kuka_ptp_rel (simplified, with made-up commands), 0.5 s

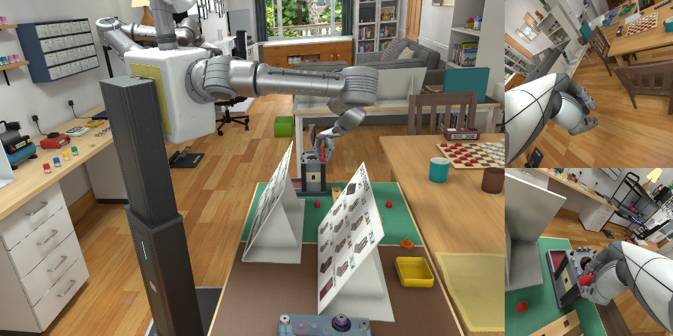R joints 61 66 -81 105 117 -40 -55, 550 -227 171, -6 7 -100, 7 100 6, 16, tips 16 35 133, 25 68 135, 7 66 134, -11 47 60. L joints 64 112 -58 140 79 -53 51, 499 398 489, 0 0 -100, -100 10 0, 12, tips 16 -37 134, 26 -65 136, 7 -65 135, -11 -44 71. Torso joints 860. Base. Camera -540 -1134 769, 57 72 -40, 76 -65 -8

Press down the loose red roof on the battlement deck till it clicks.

R: PTP_REL {A1 -0.64, A2 -0.62, A3 0.01, A4 -0.76, A5 -0.17, A6 0.17, A7 -0.52}
R: GRIP(0.0)
R: SET_thumb({thumb_x 5.1, thumb_y 20.6, thumb_z -13.2})
R: SET_index({index_x -1.1, index_y -11.4, index_z -5.9})
R: SET_middle({middle_x -1.1, middle_y -11.6, middle_z -6.2})
L: PTP_REL {A1 0.01, A2 -0.27, A3 0.03, A4 -0.16, A5 -0.04, A6 -0.18, A7 0.01}
L: GRIP(12.3)
